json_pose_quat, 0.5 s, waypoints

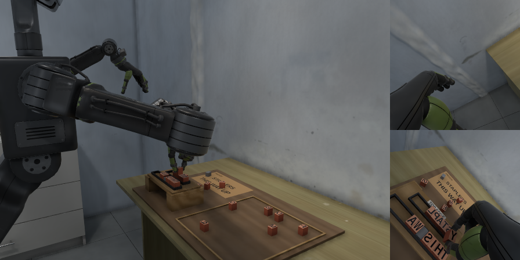R 419 -91 132, -6 -1 -100, 96 26 -6, 9, tips 15 29 124, 16 61 125, 6 45 63, -10 42 56, -22 42 51. L 462 419 355, -1 0 -100, -100 -9 1, 96, tips 15 12 123, 21 -106 124, 4 -106 125, -13 -107 122, -28 -104 102. Base. Camera -33 -952 462, 50 84 -20, 86 -52 -1
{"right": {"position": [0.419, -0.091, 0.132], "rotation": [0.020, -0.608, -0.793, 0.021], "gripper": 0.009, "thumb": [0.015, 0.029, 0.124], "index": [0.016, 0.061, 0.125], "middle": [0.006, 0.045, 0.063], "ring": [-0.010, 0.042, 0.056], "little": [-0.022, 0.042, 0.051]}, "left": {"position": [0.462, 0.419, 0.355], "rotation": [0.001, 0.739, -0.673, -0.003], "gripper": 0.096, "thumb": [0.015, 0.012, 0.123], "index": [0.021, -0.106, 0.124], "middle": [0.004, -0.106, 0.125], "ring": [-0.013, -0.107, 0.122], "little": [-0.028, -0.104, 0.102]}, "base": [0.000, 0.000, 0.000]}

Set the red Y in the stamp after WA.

{"right": {"position": [0.400, 0.000, 0.131], "rotation": [0.038, -0.698, -0.714, 0.038], "gripper": 0.000, "thumb": [0.017, 0.039, 0.121], "index": [0.017, 0.052, 0.122], "little": [-0.021, 0.042, 0.051]}, "left": {"position": [0.462, 0.420, 0.354], "rotation": [0.002, 0.739, -0.673, -0.003]}}
